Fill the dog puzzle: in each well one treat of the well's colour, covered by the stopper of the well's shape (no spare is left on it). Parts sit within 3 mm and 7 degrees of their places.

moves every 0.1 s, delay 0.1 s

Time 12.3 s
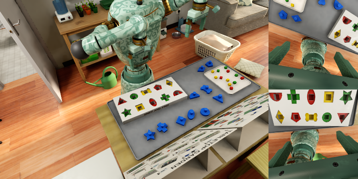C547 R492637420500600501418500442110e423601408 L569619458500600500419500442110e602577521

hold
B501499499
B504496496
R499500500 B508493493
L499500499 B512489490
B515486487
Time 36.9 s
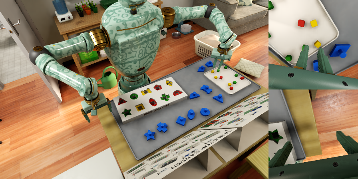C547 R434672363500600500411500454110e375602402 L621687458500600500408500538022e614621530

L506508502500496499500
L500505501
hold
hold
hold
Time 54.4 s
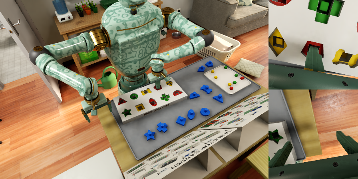C547 R434672363500600500411500454110e375602402 L516692423510599502408510462000e578620444

L499497500505499486500
L500500500503500491500
L500503501
L500504501
hold
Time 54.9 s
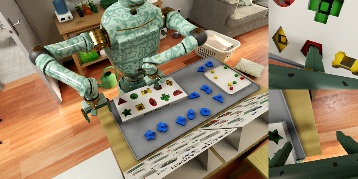C547 R434673363500600500411500454110e375602402 L516693423523597507411524462000e569616439

L500501500
hold
L501500500
L502500500
L503500500
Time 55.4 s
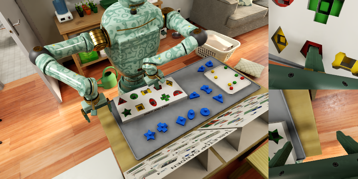C547 R434673363500600500411500454110e375602402 L516693423523597507411524462000e569617440

hold
L501500500
hold
L500497500
L500493501
L500491501498500505500e512502506
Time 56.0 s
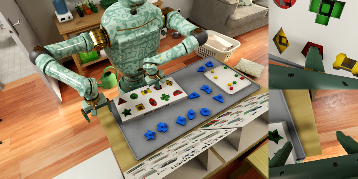C547 R434673363500600500411500454110e375602402 L517692423523597507411524462000e570616440

L499492501496500512500
L499494501494500515500
L499494501494500514500
L499496501497500509500
L499499501499500503522
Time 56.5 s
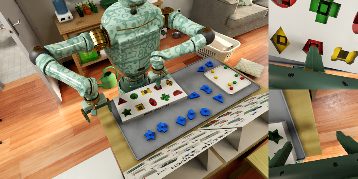C547 R434672363500600500411500454110e375602402 L517688424502600499408502461000e582620447

hold
hold
hold
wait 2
L509498501
L519498503
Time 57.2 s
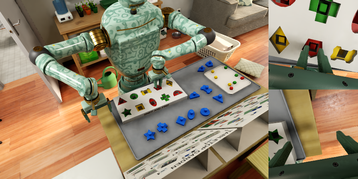C547 R434673363500600500411500454110e375602402 L517688424501600499408501461022e584621449

L531498504500501500500
L542499504
L548499505500501500500e534505536
L551500506500502500500
L552500506500502500500
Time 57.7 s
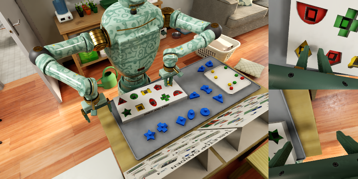C547 R434673363500600500411500454110e375602402 L538688426501600499407500463022e601622465

L552500505500502500500
L551500505501502499500
L553500505501502499500
L552500505500502500500
L552500506500502500500
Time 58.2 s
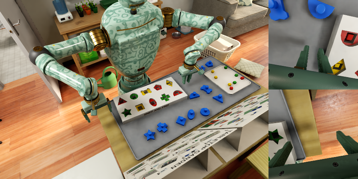C547 R434673363500600500411500454110e375602402 L568688428500600499406500467022e612622488

L551500506500502499500
L552500505500502499500
L552500505500502499500
L552500505500502499500
L552499505500502500500
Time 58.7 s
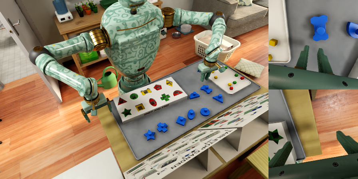C547 R434673363500600500411500454110e375602402 L594688431500600499405500470022e615622500

L553499505500502500500
L552500505500502499500
L551501505500502499500
L552500505500502499500
L552500505500502499500
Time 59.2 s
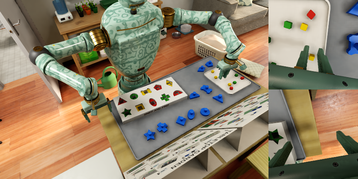C547 R434672363500600500411500454110e375602402 L626688434499600500403499474022e615623505

L551500504500502499500
L549501504500502499500
L542501503
L532502503500501499500
L519504501
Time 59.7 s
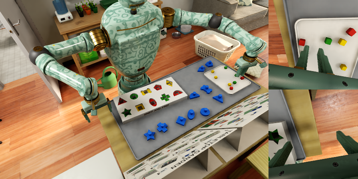C547 R434672363500600500411500454110e375602402 L650688436499600500403499477022e615625499

L508506500500501499500
L502503499
L500500499
hold
hold
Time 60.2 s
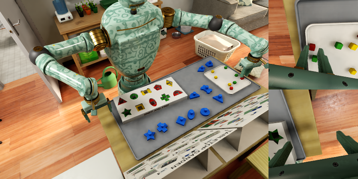C547 R434672363500600500411500454110e375602402 L656690437499600500402499478022e614627495

hold
hold
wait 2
L500503502500499499500
L501507503
L501508502
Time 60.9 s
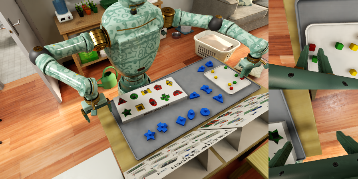C547 R434673363500600500411500454110e375602402 L656692437500600500403500477022e614627496

L500506501
L500505501
L500503501
L500501500
L500500500
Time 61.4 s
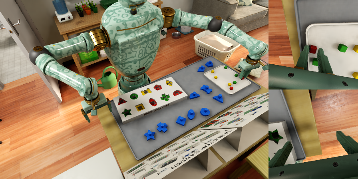C547 R434673363500600500411500454110e375602402 L656695437500600500403500478022e614628495

hold
L500499500500500500497
L500499500500500500496
hold
L499500501500500500497
hold
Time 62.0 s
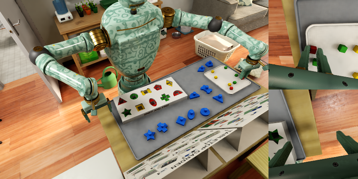C547 R434673363500600500411500454110e375602402 L656695437500600500403500478015e613628495

L500499501500500500497
hold
hold
L500500500500500500496
L500500500500500500509
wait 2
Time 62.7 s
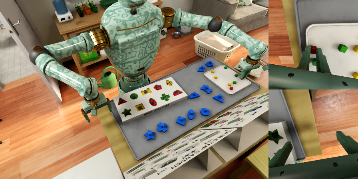C547 R434673363500600500411500454110e375602402 L656695437500600500403500478015e613628495

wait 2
L499490500
L496481499
L481479495500502500500
L466483491500505500500e503489513
L456488488500509501500e502491511
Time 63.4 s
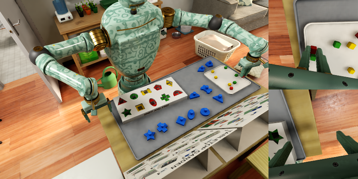C547 R434672363500600500411500454110e375602402 L652688436501600500402501479015e614626498

L451493486500511501500e501495506
L449497486500513501500
L449498485500514501500
L449499486500514501500
L449499486500514501500
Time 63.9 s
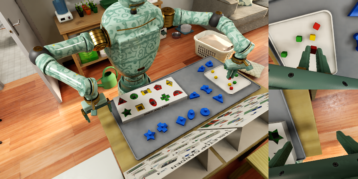C547 R434673363500600500411500454110e375602402 L627685429501600500400501500015e615623500

L449500486501514501500
L449500485501514501500
L450500485500514501500
L451499486500514501500
L450499486500514501500
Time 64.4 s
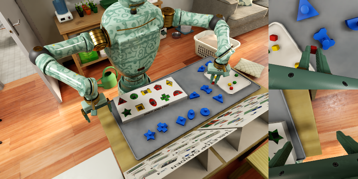C547 R434673363500600500411500454110e375602402 L599685420501600500404501527015e613624491

L450500486500514500500
L450500486499514500500
L451499486499514501500
L451499486500514501500
L451500486500514500500
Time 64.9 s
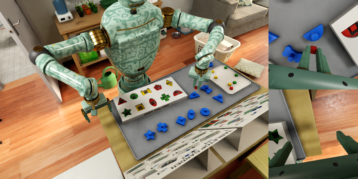C547 R434673363500600500411500454110e375602402 L571685413501600500415501552015e607625475

L451500486500513500500
L451499486500513501500
L450499485499514501500
L451499485499514500500
L451500486500514500500
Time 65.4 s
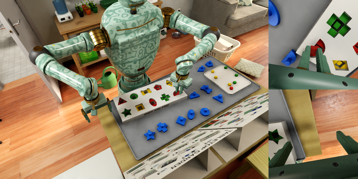C547 R434673363500600500411500454110e375602402 L543685404500600500431500573015e593626457

L451499486500514501500
L452499486499513501500
L454500487499512500500
L461500489499511500500
L470499491499509501500
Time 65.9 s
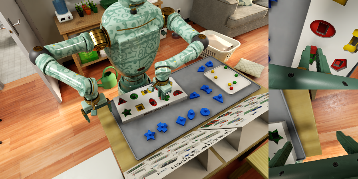C547 R434673363500600500411500454110e375602402 L513685396501600500454500589015e568627440

L480499494499506501500
L488500497500503500500
L495500499
L499500500
hold
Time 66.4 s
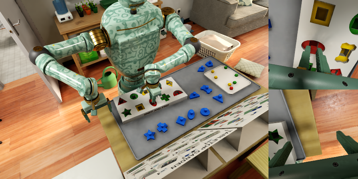C547 R434673363500600500411500454110e375602402 L505685393500600500462500592015e562628438

hold
hold
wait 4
L501503502499501500500
L501508502
L500511501
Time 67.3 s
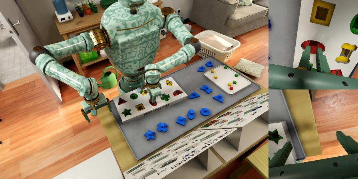C547 R434673363500600500411500454110e375602402 L505686394500600499462501593015e563629438

L500512501
L500510501
L500507500
L500505500
L500502501500500500510
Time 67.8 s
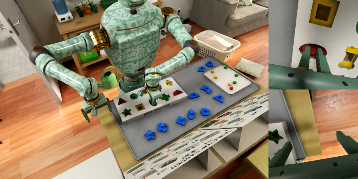C547 R434673363500600500411500454110e375602402 L506692394500600499462501593015e562633439

L500500501500500500503
L500499501500500500497
hold
hold
L500500500500500500497
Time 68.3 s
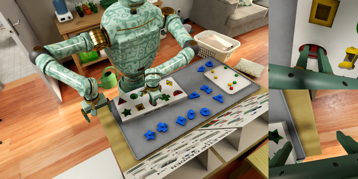C547 R434673363500600500411500454110e375602402 L505692394500600500462500593022e563633439

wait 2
L500499501
hold
L500499500500500500497
L500500500500500500496
hold
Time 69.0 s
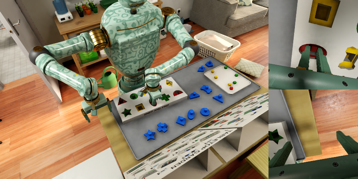C547 R434673363500600500411500454110e375602402 L506692394500600500462500593015e562633439

L500499501500500500497
L500499501
L500499501500500500497
hold
L500500500500500500497
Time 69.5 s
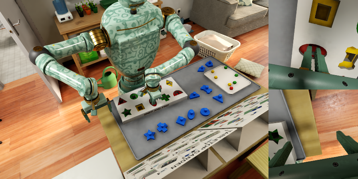C547 R434673363500600500411500454110e375602402 L506692394500600500462500593009e563633439

hold
L500499501500500500497
L500499501498500500500
L500498501493500498500
L500498501488500495500
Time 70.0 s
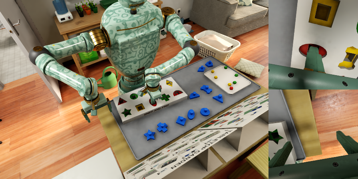C547 R434673363500600500411500454110e375602402 L506692394500600499462501593000e563633439

L499497502486500494500
L499497502487500495500
L500500501492499497500
L501503500497500499500
L500504500
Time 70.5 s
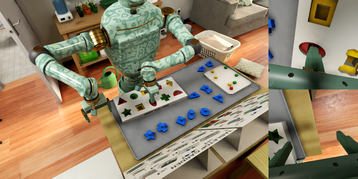C547 R434672363500600500411500454110e375602402 L506691394509597477463524590000e565631439

L500503501
hold
L501500500
hold
L501499499
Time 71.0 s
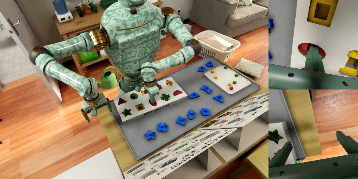C547 R434673363500600500411500454110e375602402 L506693394509597477463525590000e565632440

L501499499
L501500499
L501500500
L501499501
L500496501
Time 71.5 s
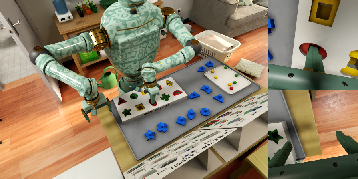C547 R434673363500600500411500454110e375602402 L506693394509597477463525590000e566632440

L500492500501500500500
L499492500506500502500
L499493500512499505500
L499494500514500506500
L499494501514500505500
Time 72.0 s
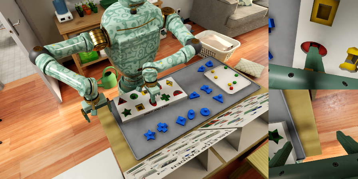C547 R434673363500600500411500454110e375602402 L506690394505599486462515591000e565630439

L499496501509500503500
L499498501502500501522
hold
L501500500500500500500
hold
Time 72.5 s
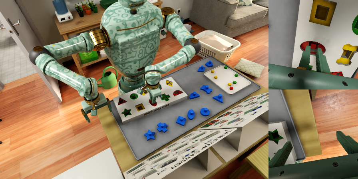C547 R434672363500600500411500454110e375602402 L506688394500600499462501592022e563630438

hold
L500499501
hold
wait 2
L507499504
L517498509
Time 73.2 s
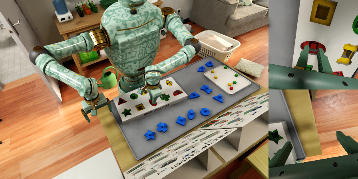C547 R434673363500600500411500454110e375602402 L506688394500600500462500592022e563630438

L528498514
L536499517500501500500
L541500519500502500500
L544500521500503500500e539504527
L545499522501503500500e538504530
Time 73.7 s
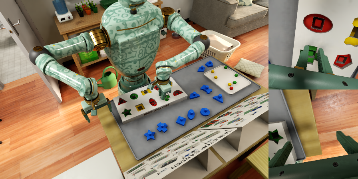C547 R434673363500600500411500454110e375602402 L522688401500600499463501593022e580629446

L546500523501503500500
L545500522501503500500
L545499521501503499500
L545500522500503499500
L545500522500503500500
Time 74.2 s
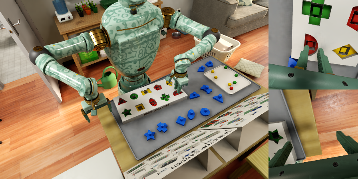C547 R434673363500600500411500454110e375602402 L550688414500600499469501595022e602630469

L545500521501503500500
L545500521501503500500
L544499521500503500500
L545500522500503499500
L545500521500503499500
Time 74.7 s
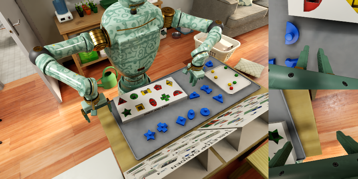C547 R434673363500600500411500454110e375602402 L573688425499600499474501597022e611630487

L545500521501503499500
L545500521501503500500
L544500521500503500500
L543500520500503499500
L541501519500503499500
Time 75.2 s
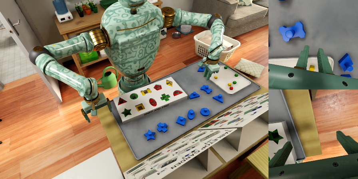C547 R434672363500600500411500454110e375602402 L600688437500600500481500598022e615627510

L536501517
L528502514500502500500
L516504508
L507505503
L502503501
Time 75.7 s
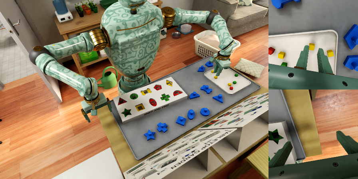C547 R434672363500600500411500454110e375602402 L615690444499600500485500599022e615627517

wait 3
L500500500
hold
hold
L499500500
hold
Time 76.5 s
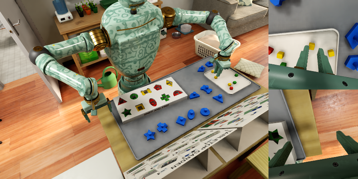C547 R434672363500600500411500454110e375602402 L616690444500600500484500599022e615627517

hold
L500499500
L501502499
L501506497
L501508498500500499500
L501507499
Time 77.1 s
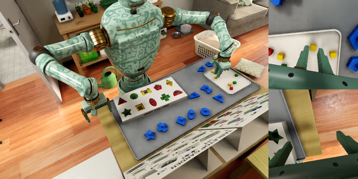C547 R434673363500600500411500454110e375602402 L616692443500600500484500599022e615628516

L500506500
L500505501
hold
L500500500
L500500500500500500497
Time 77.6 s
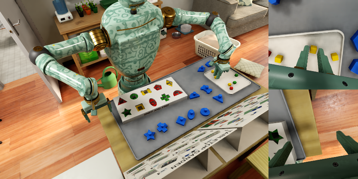C547 R434672363500600500411500454110e375602402 L616695443501600500484500599022e615629515

hold
L499499501500500500497
hold
L500499500500500500497
hold
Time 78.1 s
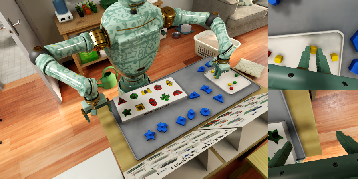C547 R434672363500600500411500454110e375602402 L616695443500600500484500599015e615629515

hold
L500500501500500500496
L500500501500500500509
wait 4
L500492500
L498485500500499500500
L487483497500496500500
